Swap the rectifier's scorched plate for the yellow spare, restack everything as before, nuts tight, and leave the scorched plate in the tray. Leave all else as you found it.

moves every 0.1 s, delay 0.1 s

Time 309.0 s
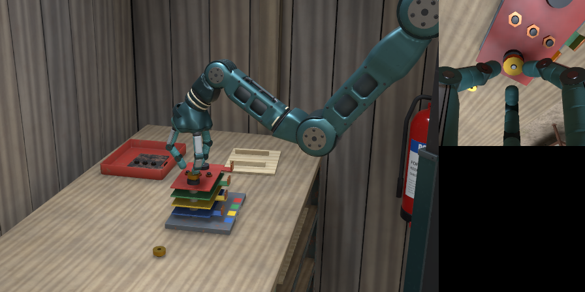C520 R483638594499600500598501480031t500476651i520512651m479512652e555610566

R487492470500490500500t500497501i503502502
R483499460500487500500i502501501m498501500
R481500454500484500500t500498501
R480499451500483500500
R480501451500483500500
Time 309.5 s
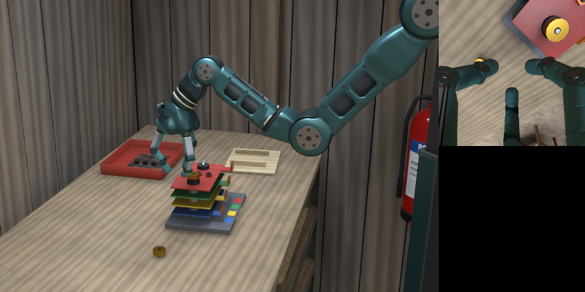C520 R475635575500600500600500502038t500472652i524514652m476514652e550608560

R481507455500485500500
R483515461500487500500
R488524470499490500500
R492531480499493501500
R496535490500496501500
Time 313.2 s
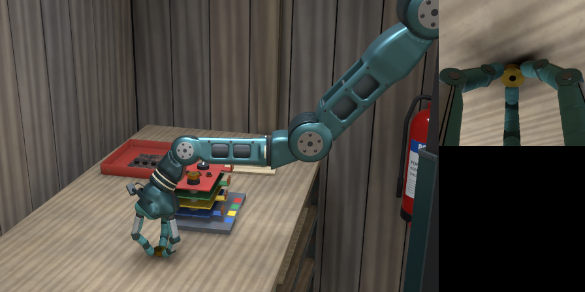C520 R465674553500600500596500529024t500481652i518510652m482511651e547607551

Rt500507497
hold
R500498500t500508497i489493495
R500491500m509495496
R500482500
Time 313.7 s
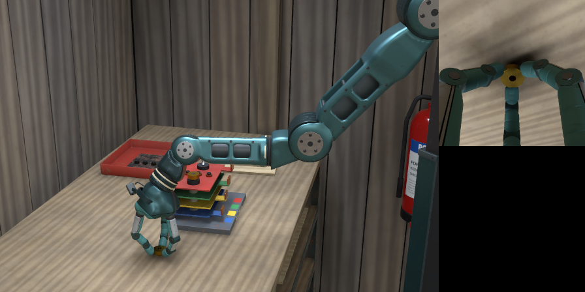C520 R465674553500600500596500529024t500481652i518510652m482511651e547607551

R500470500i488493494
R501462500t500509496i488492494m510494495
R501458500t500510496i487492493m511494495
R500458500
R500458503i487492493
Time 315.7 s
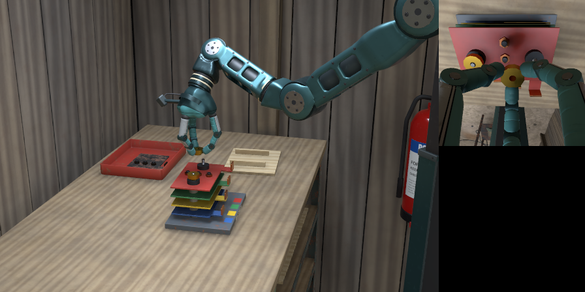C520 R486635613500600500566500575024t500481652i517510652m482510651e548595585

R507510519500495500500
R503513508
R501509502501499499500
R500503500
hold
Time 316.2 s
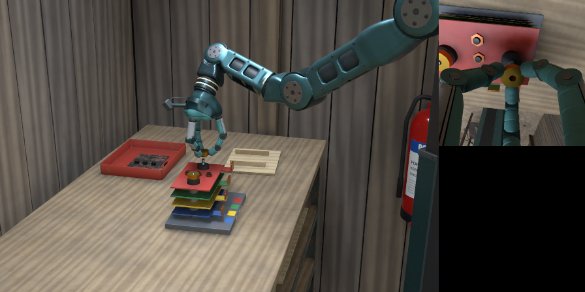C520 R489640620500600500561500579024t500481652i517510652m482510651e549591590

hold
hold
R500501499500500501500
R499503499
R499504499
R500504499
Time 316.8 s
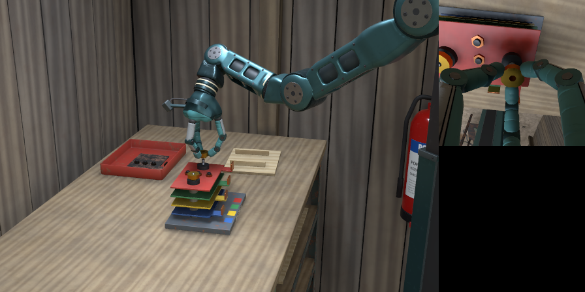C520 R489641620500600500561500579024t500481652i517510652m482510651e549592590

R500504499
R500504500
R500505500
R501505500
R501505500
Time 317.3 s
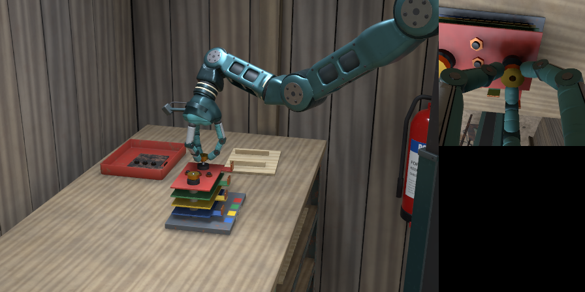C520 R489643619500600500561500579024t500481652i517510652m482510651e549592590

R500505500
hold
hold
R500501500500522500500t500511495i486491492m513494494
R500501500500544500500i485490492m514494494
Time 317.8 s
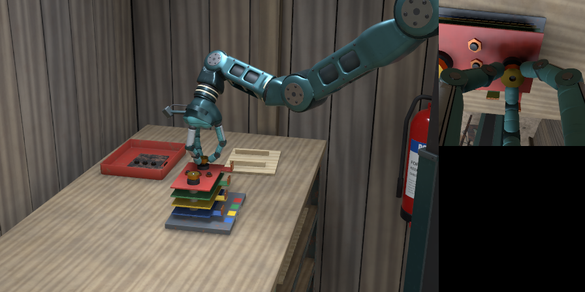C520 R489644620500600500563500577023t500481652i517510652m482511651e549592590

R500500500500553500500i485490492m514493494
R500501499500554500500i485490492m514493494
R500501499500553500500i485490492m513494494
R500501499500549500500i485490491m513494493
R500501499500537501500t500512494i485490491m513494493
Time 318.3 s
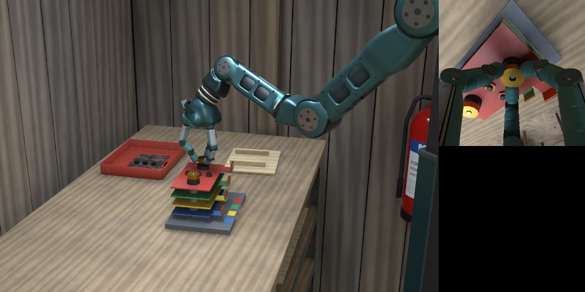C520 R489645620500600500600500494023t500481652i517510652m482510651e556604580

R500500499500524500500t500509496i488492494m510495495
R500500499500513500500t500503499i496497499m504498499
R500501499500507500500t500499500i501500500m499500500
Rm499501500
R501501499500501499500t500498500i501501500m498501500
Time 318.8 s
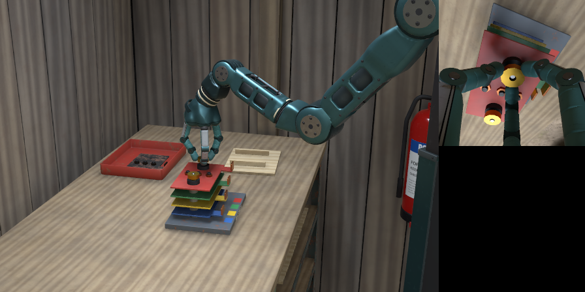C520 R489644620499600500592501461026t500480652i519511652m481511652e557607576

R501501500t500498500i501501500m498501500
R501501501500496500500t500498500i502501500
R501500501500477500500
R501500500500457500500t500498500
R500499501500447500500
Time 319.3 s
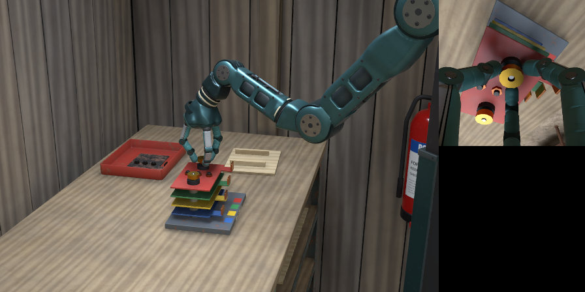C520 R489645619500600500598500482031t500477652i521512652m479512652e557606577

R500500501500445500500m499500501
R499500501500444500500t500499500
R499500500500447501500t500503500i498499500m501499501
R499499500500462501500t500505500i496498500m504498500
R500499500500482501500t500501500i499499500m502499500
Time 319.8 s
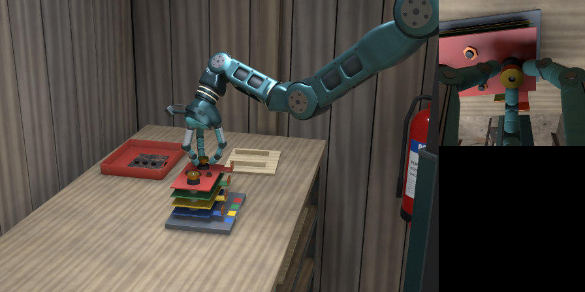C520 R489645620500600500571500571031t500477652i520512652m479512653e552596588

R500499500500514500500t500505498i493496497m508496497
R501500500500541499500t500508496i488493494m512493494
R501500499500554500500t500507497i491495496m510494495
R500500499500557500500t500508497i490494496m510494495
R500500499500557500500t500509496i489493494m511493494
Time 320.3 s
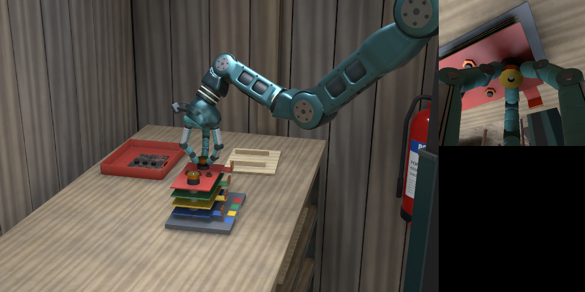C520 R489645620500600500596500528024t500479652i518510651m483510652e554601584

R500499499500554501500t500507497i491495496m509495496
R500499499501540501500t500502499i497498499m503498499
R499499499501519501500t500499500i501500500m499500500
R499500499501487500500t500498500i501501500m499501500
R500500500500459499500t500498500i501501500m499501500
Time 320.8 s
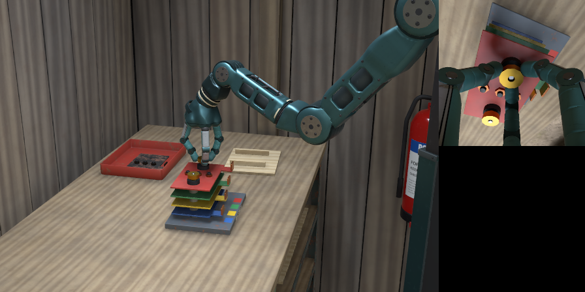C520 R489645620499600500594500465027t500478652i519511652m482511652e557607576

R500500501500446499500
R500500501500443500500
R500500501500443501500
R500499500500446501500t500501501i499499501m501499501
R499499500499461501500t500500501i499499500m501499500
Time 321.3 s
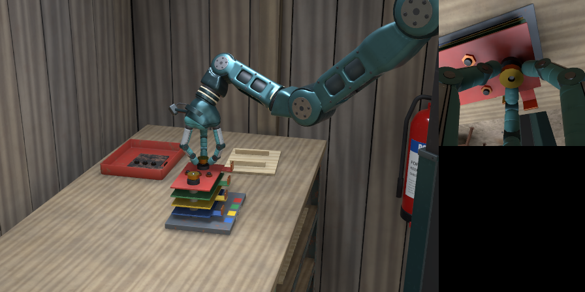C520 R489645620500600500582500558029t500476652i520511652m481511652e553599585

R499499500499482500500t500506498i492496497m508495497
R500500500500514500500t500511496i486492493m514492493
R500500500501541500500t500512495i484491492m517490491
R500499500500554500500t500508497i487493494m514492493
R500499500500557500500t500509496i486492493
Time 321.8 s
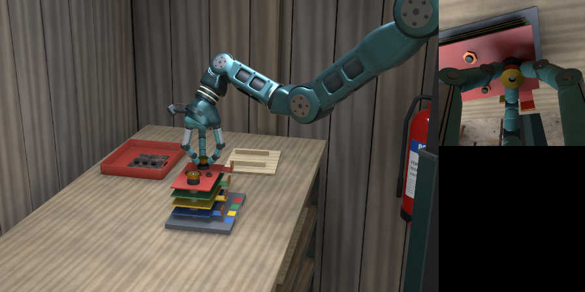C520 R489645620500600500588500547023t500480651i518510652m483510652e553598586

R500500500500557500500t500510496i485491492m515491492
R500499500500554500500t500508496i488493494m512493494
R501499500500539501500t500502499i496498498m504498498
R501499500501519501500t500499500i501500500m499500500
R501499500501487500500t500499500i501501500m499501500
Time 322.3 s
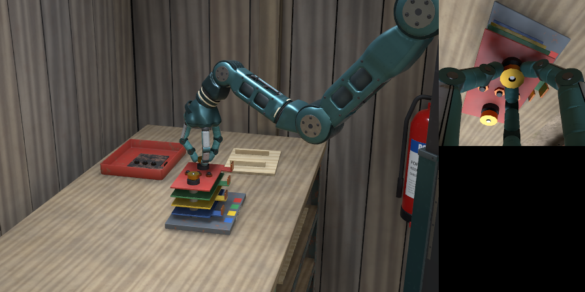C520 R489645620499600500593501464025t500479652i518510652m482510652e557607577

R501500500500459499500t500498500i502501500m499501500
R501500500500445499500t500498500m499501500
R500500501500443500500
R499500500500443500500
R499500500499446500500t500499500i498499500m502499500
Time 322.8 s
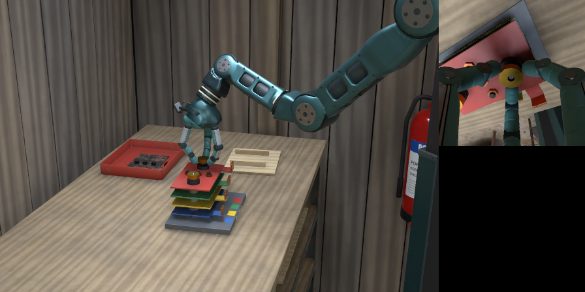C520 R489645620500600501592499540030t500476652i520512652m481511652e555602583

R499499500499461501500t500501500i498499499m503498499
R500499500500482501500t500505498i493496497m508495496
R501500500500514500500t500510496i487493494m513492493
R500500500500541500500t500511496i485491493m515491492
R500499499500554500500i486492493
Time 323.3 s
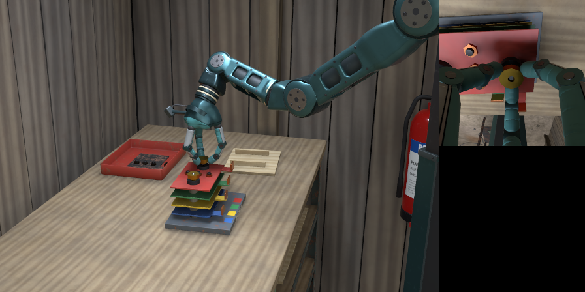C520 R489645620500600500577500564024t500479651i518510651m483510651e551595589

R500499499500557500500
R500499499500557500500t500509496
R500499499500554500500t500507497i490494495m511494495
R499499500501539501500t500502499i496498498m504498498
R499499500501518501500t500499500i501500500m499500500
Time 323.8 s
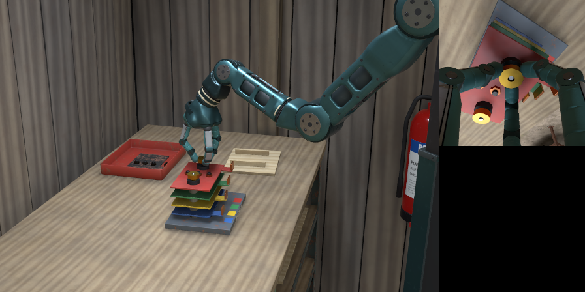C520 R489645620500600499596500471024t500479651i518510651m483510652e557606578

R500499500501487500500t500498500
R500500500500460499500i501500500
R500500500500445499500
R500500501500443500500m500500499
R500500501500443500500t500501500
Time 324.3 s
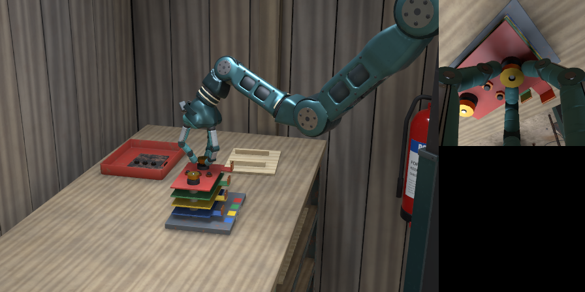C520 R489645619500600500598499520028t500477651i520511652m482511652e556604581

R500500500500446500500t500500502i499499501m499501501
R500500500499461501500t500502501i498499501m498501501
R500500500499478500500t500500499i498499499m501500500
R500500500500491500500t500506497i491495496m509495496
Rt500511495i486492492m516491492
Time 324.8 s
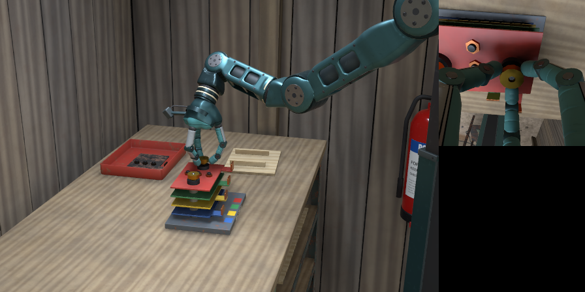C520 R489645620500600500562500579027t500478652i518511652m481511652e550593590

Rt500510497i487492494m514492494
Ri487493494m513492494
R500499500500504500500i487492493m514492493
R500499500500523500500t500509496i486492493
R500499500500544500500
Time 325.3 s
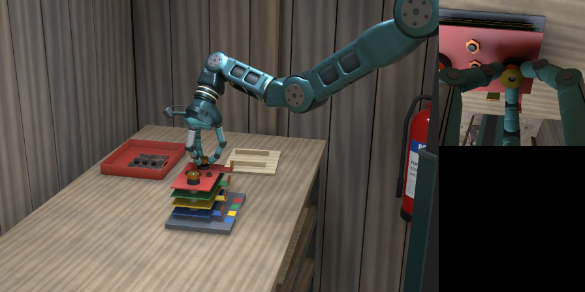C520 R489645620500600500566500576024t500480651i517510652m482510652e550593590

R500499500500555500500m515492493
R501499500500557500500t500510495i485492492m515491492
R501500500500557500500
R500499500500554500500t500508496i489494494m512494494
R500499500500539501500t500503499i496498498m504498498
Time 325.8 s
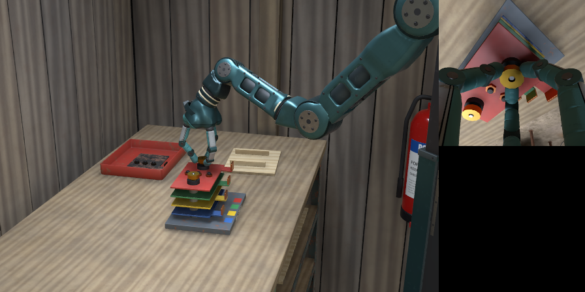C520 R489645620500600500599500487023t500480651i517510652m482510652e556605580

R500499500500518501500t500499500i501500500m499500500
R501499500500486500500t500498500m499501500
R501500500501459499500t500498500i501501500m499501500
R500500500501446499500
R500500500500443500500
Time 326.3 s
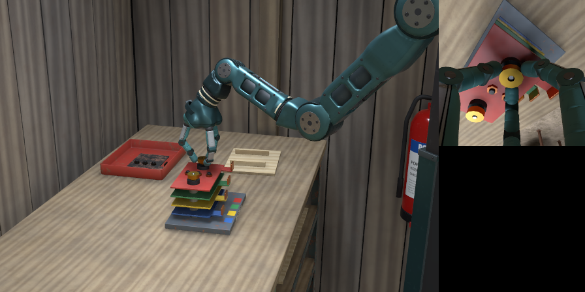C520 R489645620500600501600500499028t500477652i519511652m481511652e557606579

R500500500499443500500
R500500500499446500500t500498501i499499501m502499501
R499499500499461501500t500501500i498499499m503498499
R499499500500482501500t500505498i492495496m508496496
R500500500500514500500t500510496i486492493m513493493
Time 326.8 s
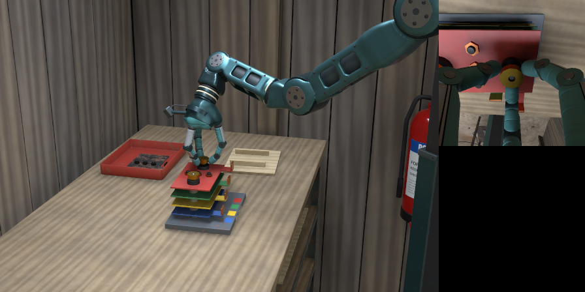C520 R489645620499600500565501576028t500477652i519511652m482511652e550594589

R500500499500541499500
R501499499500554500500t500505498i491495496m509495496
R501499499500557500500t500506498i490495495m510494495
R500499499500557500500t500507497i488493494m512493494
R500499499501554500500t500506497i491495495m509495495
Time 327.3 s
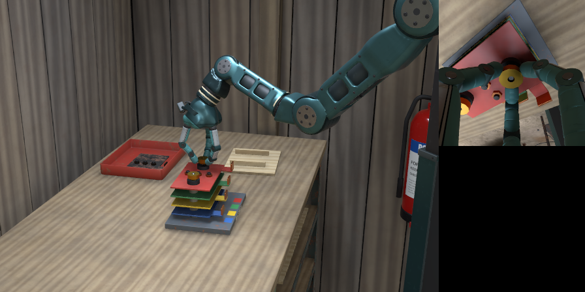C520 R489645620501600499600500508024t500479651i517510651m483510651e556603582

R500499499501540501500t500502500i497498499m503498499
R500499499501519501500t500499500i501500500m499500500
R500499499501487500500t500498500i501501500m499501500
R500500500500459499500
R500500501500446500500
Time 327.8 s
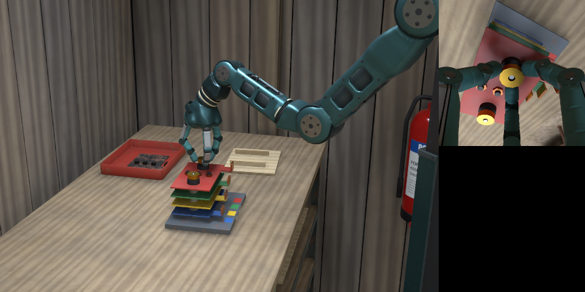C520 R489645619500600500598500480028t500477651i519511652m482511651e557607577

R500500501500444500500
R500500501500443500500t500501500
R499499500500446501500t500500501i501501501m501500501
R499499500500461501500t500499501i498499500m501499500
R500500500500482500500t500504499i492495497m508496497
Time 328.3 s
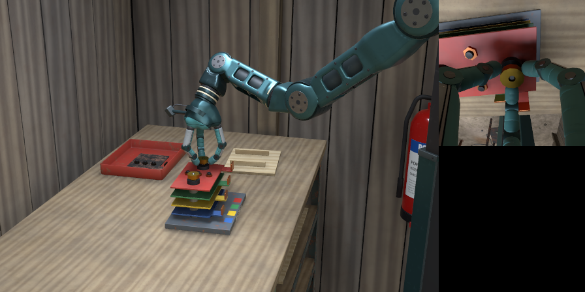C520 R489645620500600500571500570029t500477652i520511652m481511652e552596588

R501500501500514500500t500510496i486492493m514492493
R500500500500541500500t500511495i485491492m515491492
R500500500500554500500t500507497i489494494m512493494
R500499500500557500500i488493494m513493493
R500499500500557500500t500508496i487492493m514492492
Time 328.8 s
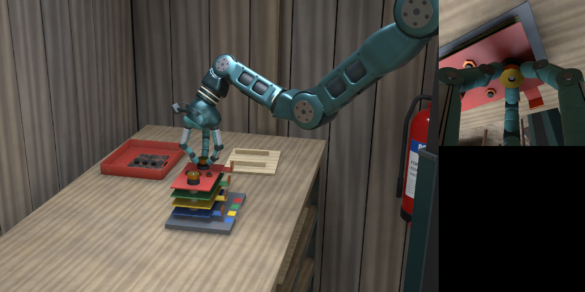C520 R489645620500600500596500528024t500479651i517510651m483510651e554601584

R500499500500554501500t500506497i490494495m511494494
R500499500500539501500t500502499i497498498m504498498
R500499500501518500500t500499500i501500500m499500500
R500499500501486500500t500499500m499501500
R501500500500459500500t500499500
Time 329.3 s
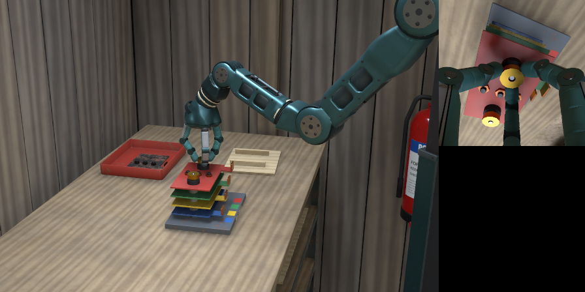C520 R489645620500600500594500465027t500478651i519511651m481511652e557607576

R501500500500446500500
R500500500500443500500
R499500500500443500500
R499500500499446500500t500497501i499500501m501500501
R500499500499461500500t500500501i498499499m502499499
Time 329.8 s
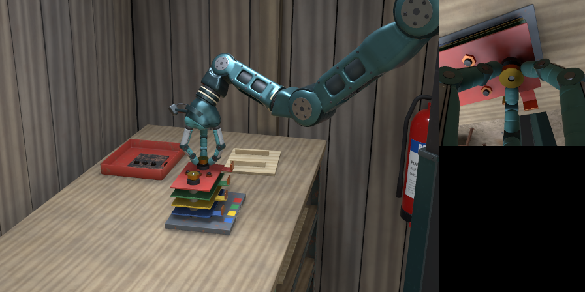C520 R489645620500600501582500558028t500477651i519511652m481511652e554599585

R500499500500482500500t500505498i491495496m508495496
R500500500500514500500t500511496i485492493m514492493
R500500499500541500500t500508497i488493494m511493495
R501499499500554500500t500505498i491495496m509495496
R500499499500557500500t500506498i490494495m510494495
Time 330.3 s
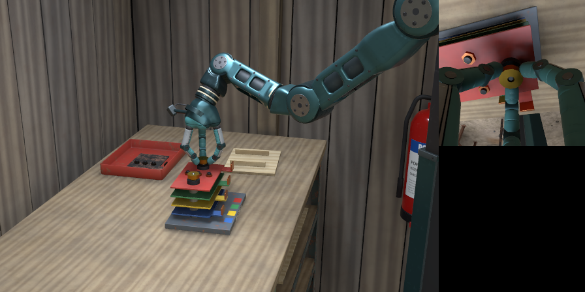C520 R489645620500600500588500547024t500479651i517510651m483510651e553598587

R500500499500558500500t500507497i488493494m512493494
R500499499501554501500t500506497i490495495m509495495
R499499499501539501500t500502500i497498499m503498499
R499499499501519500500t500499500i501500500m499500500
R499500499501487500500
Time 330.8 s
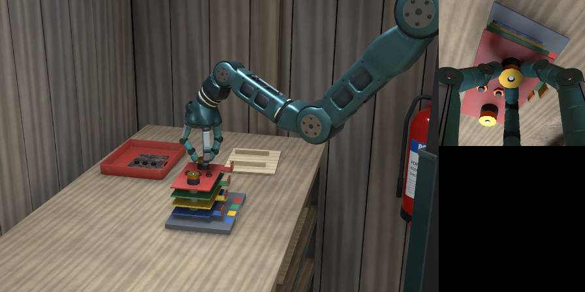C520 R489645620500600499593500464025t500478651i518510652m483510651e557607577

R500500500500459500500
R500500501500446500500
R500500501500444500500
R500500501500443500500
R499499500500446500500t500497501i501501500m500500501
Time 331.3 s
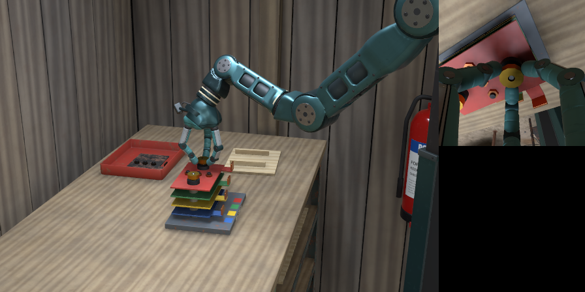C520 R489645620500600500592500540028t500477651i519511652m482510651e555602583

R499499500500461501500t500500501i498499499m501499500
R500499500500482501500t500505498i491495496m508496496
R501500501500514500500t500511496i485491493m514492493
R500500500500541499500t500510495m515491492
R500500500500554500500t500504498i491495496m509495496
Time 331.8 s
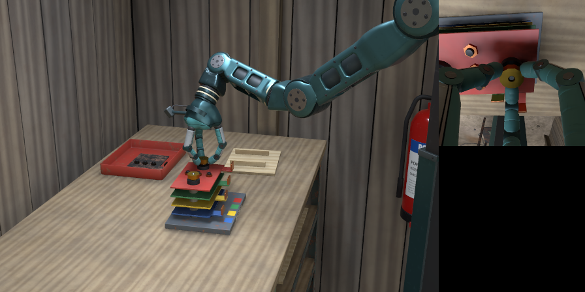C520 R489645620500600500577500564024t500479651i517510651m482510651e551595588

R500499500500557500500t500505498m510494495
R500499500500557500500t500506498i489494495m511493495
R500500500500554501500t500506498i491495496m509495496
R500499500501539501500t500502500i497498499m503498499
R500499500501518500500t500499500i501500500m499500500
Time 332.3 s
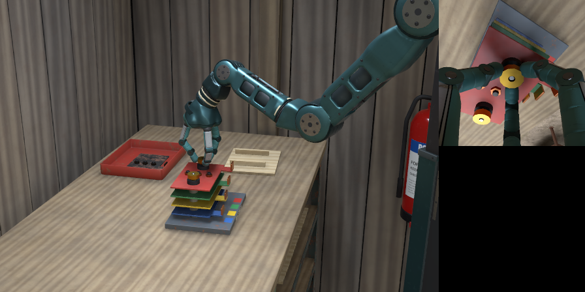C520 R489645620500600500596500471024t500479651i517510651m482510651e557606578

R500500500500486500500
R501500500500459499500
R500500500500446500500
R500500500499443500500
R500500500499443500500i499499499
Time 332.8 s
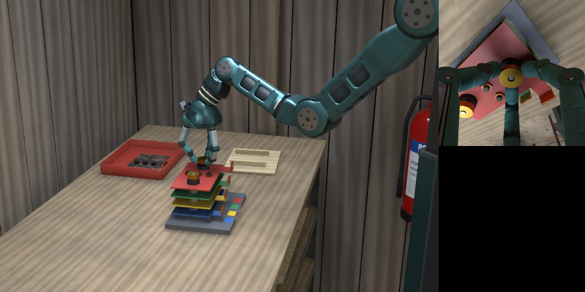C520 R489645620500600500598500520027t500477651i519511651m481511652e556604581

R500500500500446500500t500497501i499500501m498501501
R499500500500461501500t500500501i498499499m502499499
R499499499500478501500t500505498i491495496m509495496
R500500499500491500500t500511496i485491493m515491493
R500499499t500508496i488493494m512493494
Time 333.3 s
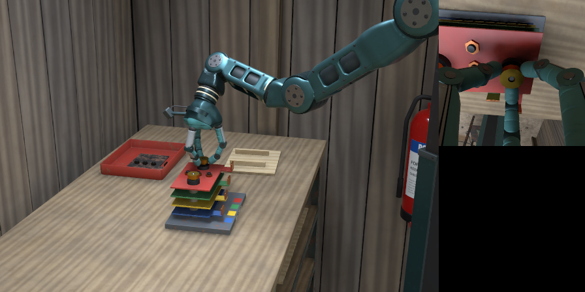C520 R489646620499600500562500578025t500478651i518510651m483510651e550593590

Rt500505498i491495496m508495496
hold
R500499500500504500500t500506498i489494495m510494495
R500499500500523500500i488493494m511494494
R501499500500544500500
R501499499500555500500i489494494
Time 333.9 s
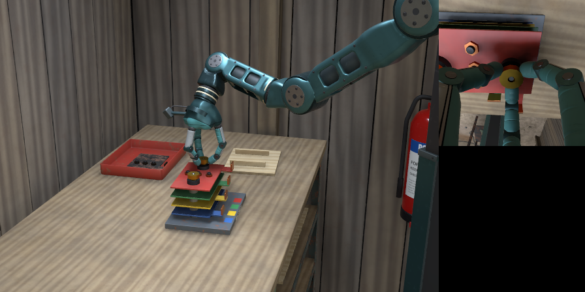C520 R489646620500600500571500570024t500479651i517510651m483510651e551595589

R500499499500556500500t500507497i488493494m512493494
R500499499500556500500t500509496i486492493m513493493
R500499499500554501500t500507497i490494495m510494495
R500499499501540501500t500502499i496498498m504498498
R500499499501519500500t500499500i501500500m499500500
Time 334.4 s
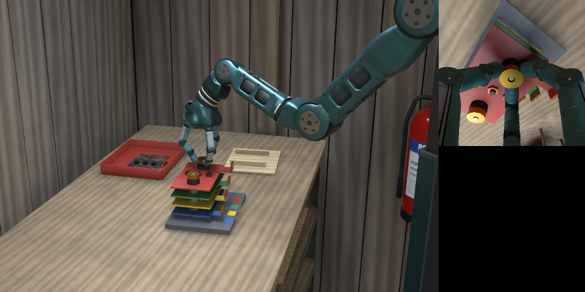C520 R489646620500600499598500478024t500479651i517510651m483510651e557606578

R500499499500486499500t500499500
R500500500500459499500t500499500
R501500501500446500500
R501500501500443500500
R500500501500443500500t500501500
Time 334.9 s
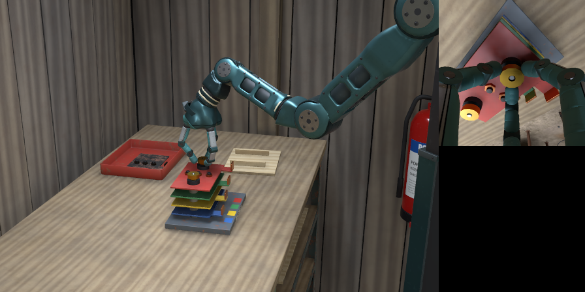C520 R489646620501600500600499510028t500477651i519511652m482511651e556604581

R499500500500446500500t500497501i501501500m500500501
R499499500499461501500t500501500i498499499m501499500
R500499500499482501500t500505498i492495496m508496497
R501500500500514500500t500511496i485492493m514492493
R500500500500541499500t500510496i485491493m515492492
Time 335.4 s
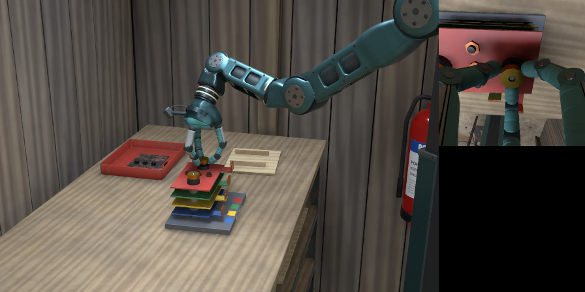C520 R489645620500600500565500576027t500478651i518511651m481511652e550593590

R500499499500554500500t500507497i489494495m511494494
R500499499500557500500t500507497i489494495m512493494
R500499499500557500500t500509496i487493493m513492493
R499499500501554500500t500507497i490494495m510494495
R499499500501539501500t500502499i497498498m503498498
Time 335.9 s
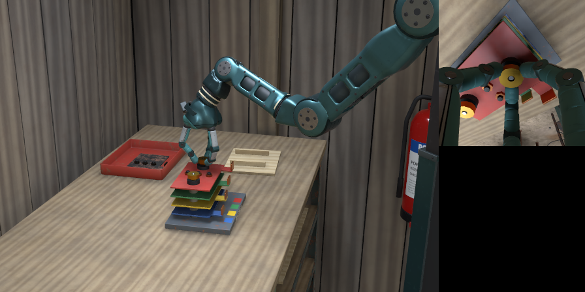C520 R489646620501600499600499497024t500479651i517510651m483510651e556605580

R499499500501518501500t500499500i501500500m499500500
R500500500500486500500
R500500500500459499500t500499500
R500500501500446500500
R500500500499443500500
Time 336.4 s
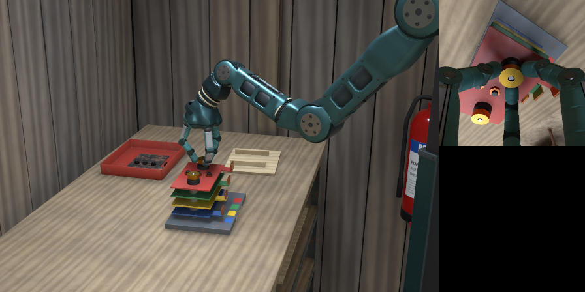C520 R489645620500600500599500489027t500477651i519511651m481511651e557606579

R500500500499443500500t500501500
R500500500500446500500t500497501i502501501m498501501
R500499500500461501500t500502500i496498499m504497499
R500499499499482500500t500507497i489494495m511494495
R500500500500514500500t500511495i485491492m515491492
